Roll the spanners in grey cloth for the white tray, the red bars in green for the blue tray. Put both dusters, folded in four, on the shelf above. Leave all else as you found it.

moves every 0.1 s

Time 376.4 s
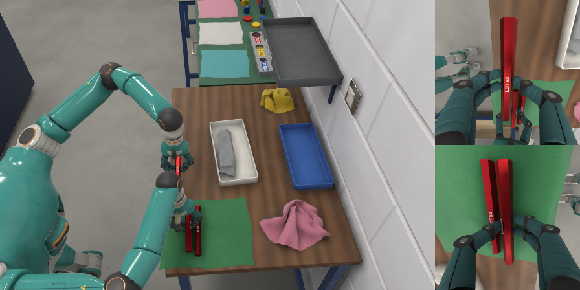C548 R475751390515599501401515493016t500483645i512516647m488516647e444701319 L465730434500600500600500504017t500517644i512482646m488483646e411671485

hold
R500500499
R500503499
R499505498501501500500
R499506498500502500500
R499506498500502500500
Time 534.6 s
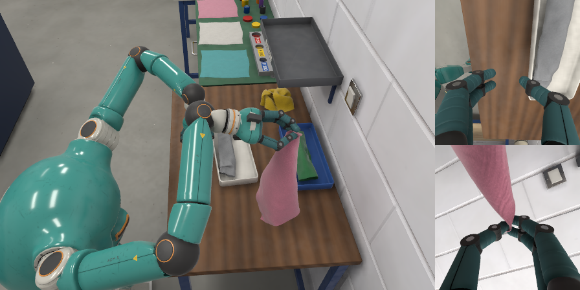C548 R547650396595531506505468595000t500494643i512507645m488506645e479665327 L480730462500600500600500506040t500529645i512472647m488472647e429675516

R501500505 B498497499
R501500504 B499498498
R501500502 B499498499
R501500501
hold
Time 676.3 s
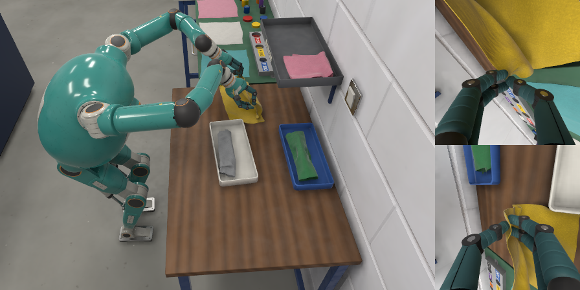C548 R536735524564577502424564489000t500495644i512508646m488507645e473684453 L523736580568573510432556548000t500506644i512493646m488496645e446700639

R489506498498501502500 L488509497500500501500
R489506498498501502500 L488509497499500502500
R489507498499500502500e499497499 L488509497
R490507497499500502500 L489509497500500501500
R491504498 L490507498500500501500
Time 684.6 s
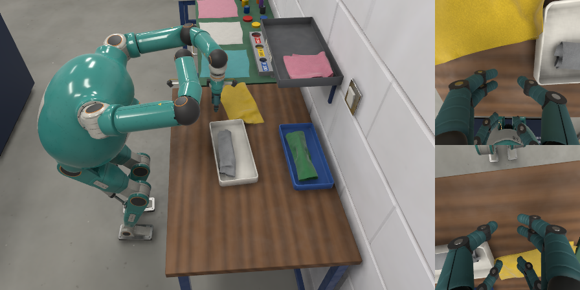C548 R470741530504600502499498600033t500474646i512525647m488524647e473683455 L497742530495600502502502400033t500526646i512475647m488475647e467696596

hold
L500500501
hold
hold
B504499504
B515495516
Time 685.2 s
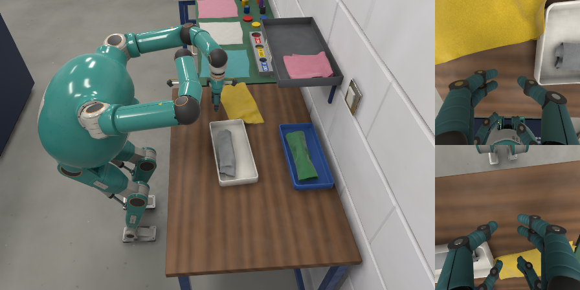C548 R470740531504600502498498600033t500474646i512525647m488524647e474683455 L497741531496600501503502400033t500526646i512475647m488475647e468696596

B531491532
B544487545
B550486551
B549486550
B541488542
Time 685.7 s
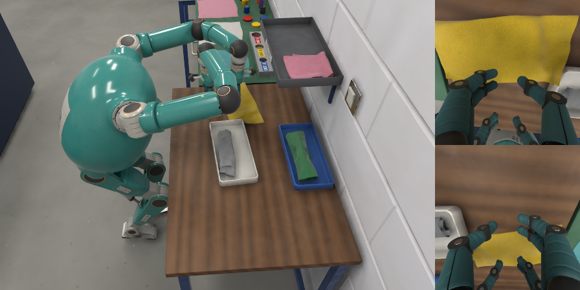C548 R493741544503600503481498598033t500474646i512525647m488524647e506683468 L519742549495600501520502402033t500526646i512475647m488475647e477696607

B527492529
B511497512
hold
hold
hold
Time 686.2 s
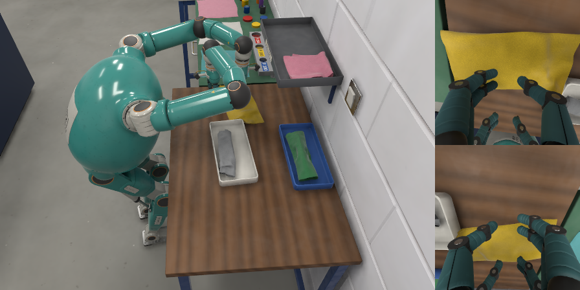C548 R496740547504600503478498597033t500474646i512525647m488524647e516683474 L522741553495600500523502403033t500526646i512475647m488475647e480696611

hold
hold
hold
hold
hold
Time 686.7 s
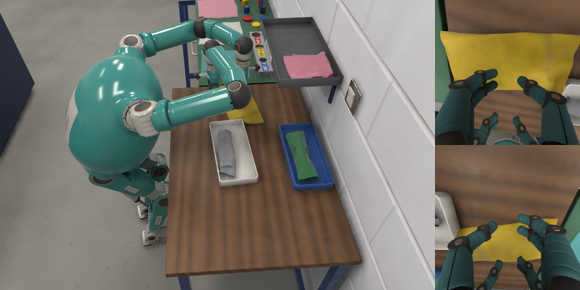C548 R496741547504600503478498597033t500474646i512525647m488524647e516683474 L523742553495600501523502403033t500526646i512475647m488475647e480696611

hold
hold
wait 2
R504504502m500501500 L503504502
R508508503 L507507503
R510511504500499500500 L509510504
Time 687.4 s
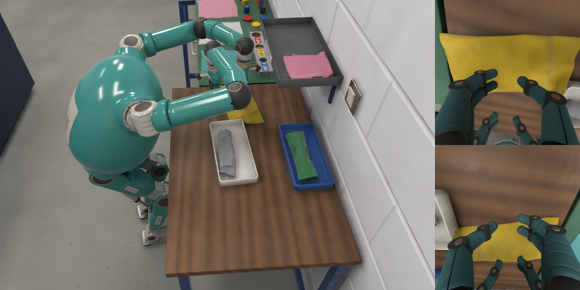C548 R498742548504600503478498597033t500474646i512525647m488525647e516684474 L524743554495600501523502403033t500526646i512475647m488475647e480697611

R511511505 L510510505
R512511505500499499500 L510511505
R512511505t500499500i500501500 L510511504500499500500t500501500i500499500m500499500
R511511505 L510510504
R511510505 L510509505
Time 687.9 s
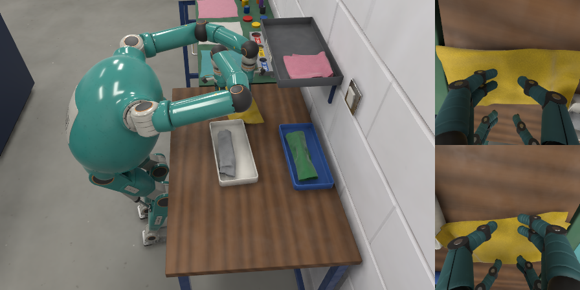C548 R504748550504600503476498597034t500474646i512525647m488525647e517688476 L529749556495600501524502403034t500526646i512475647m488475647e481699609

R510508504 L509507505500500500500
R509506503 L509506504
R509505503 L508505503
R508505504 L508505502
R506505503 L506505502500500500500
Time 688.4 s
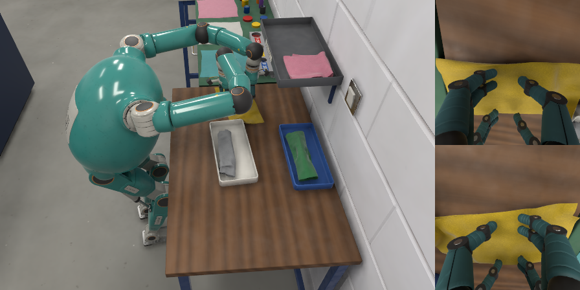C548 R509752552504600503477498597035t500473646i512526647m488525647e518691477 L534752558495600501524502403035t500527646i512475647m488475647e482701608

R504505502 L504505502
R502505501 L502505501
R500506500 L500505500
R500506499 L500505500
R500505500 L500505500
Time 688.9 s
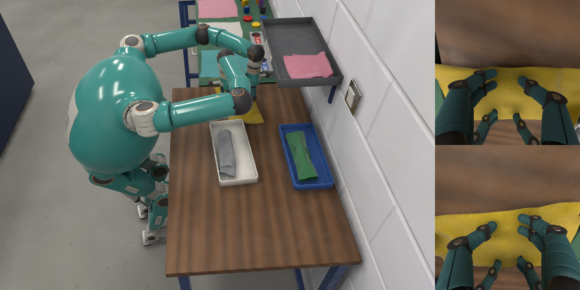C548 R510755553504600503476498597035t500473645i512526647m488525647e518693477 L535755559495600501524502403035t500527646i512475647m488475647e482702607

R500504500
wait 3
Rt500502500i500499500m500498500 L500502500t500497499i500502499m500503499
Rt500506499i500495499m500495499 L500503500t500493498i500505499m500506498
Rt500511497i500492498m500492498 Lt500490497i500508498m500508498
Rt500511497i500492498m500492498 Lt500490497i500508498m500508498
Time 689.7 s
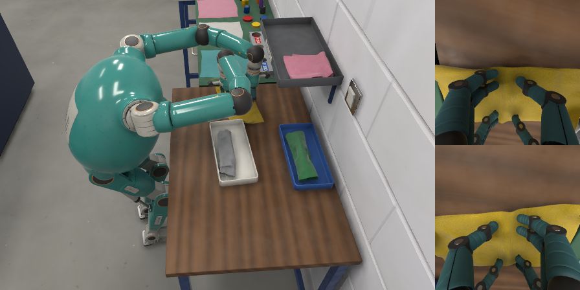C548 R510755553505600503477498597027t500478644i512522645m488521646e518693477 L535756559495600501524502403025t500521644i512478646m488479646e482703607

Rt500509498i500493499m500493499 Lt500492498i500507499m500506499
Rt500506499i500494500m500495499 Lt500494499i500506499m500505499
Rt500504499i500495500m500495499 Lm500504499
Rt500504499i500495499m500496499 Lt500496499i500505499m500504499
Ri500495500m500496500 Lt500496500i500505500m500504500
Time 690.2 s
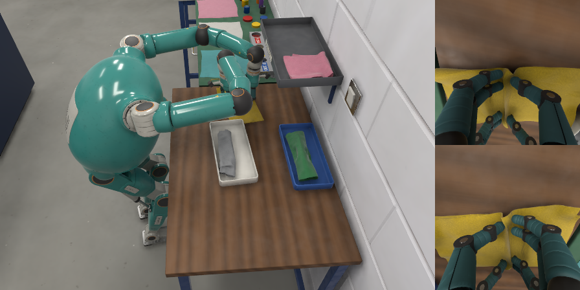C548 R510755553504600503477498597009t500487642i512514644m488513644e518693477 L535756559495600501524502403010t500513642i512485644m488487644e482703607

Rt500503500m500497500 Lt500496499
R500501499t500503500i500496500m500497500 Li500504500m500503500
Rt500503500 Lt500496499i500504499m500503499
Rt500504499i500495499m500497499 Li500504500m500503500
hold
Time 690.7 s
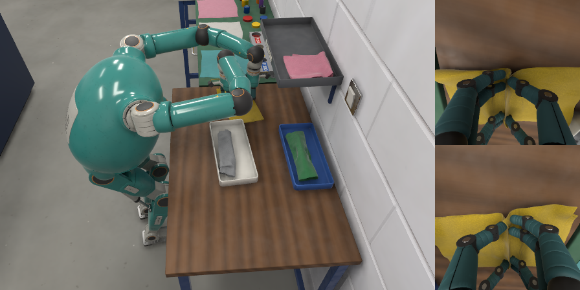C548 R510755553504600503477498597003t500490642i512512645m488509644e518693477 L535756559495600501524502403001t500508642i512489644m488491644e482703607

Ri500495499 Lt500497500i500503500m500503500
Rt500503500m500497500 Li500504499
Lt500496499m500503499
Ri500496499 Lt500496499i500505499m500504499
Rt500504499i500495499m500496499
Lt500496499
Ri500494499 Lt500495498
Lt500496499m500503499
hold
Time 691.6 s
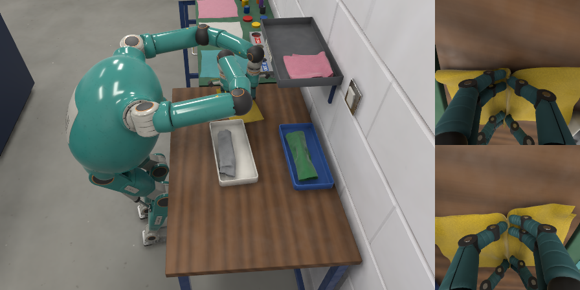C548 R510755553505600503477498597000t500492643i512510645m488508645e518693477 L535756559495600501524502403000t500508643i512490645m488492645e482703607

hold
Ri500495499
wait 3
Rt500504499
Rm500497499
hold
Rm500496499
hold
hold
R499500499t500505498i500494498m500495498 L500499500t500496498m500504499
R499497499 L499495500
R498494499 L498492500i500506498
R496492500 L497491500t500495498
R494492500e498490502 L494491500
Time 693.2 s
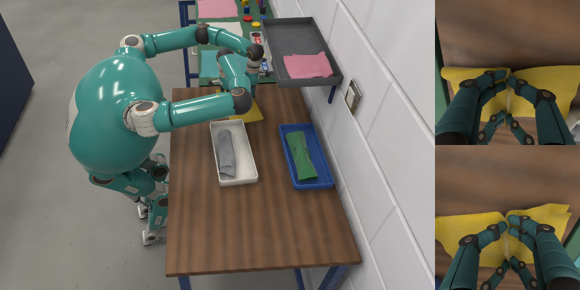C548 R509753552504600503477498597000t500492643i512509646m488508645e518692477 L534753559495600501524502403000t500508643i512491645m488492645e482701608

R492492500e498490502 L492491500
R491491500e499494500 L491491500m500505498
R491491500 L491491500
R491490500 L491490501
R490491500 L491491500
